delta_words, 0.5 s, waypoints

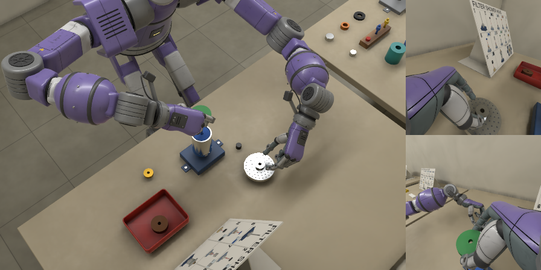R -26 916 648, 28 76 58, 90 0 -43, 33, tips 16 13 124, 15 78 125, 7 45 67, -10 42 59. L 168 1075 600, -64 76 -5, -8 0 100, 21, tips 15 -21 125, 16 -71 126, 6 -43 74, -10 -40 66. Base. Camera 1142, -2 84 54, 100 2 0

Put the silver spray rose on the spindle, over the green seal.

R down 10 close 15t499506500i500495499m500500500r500499501 L left 18 down 23 near 2 tipaway 0 close 1t500500500i500500500m500500501r500500500
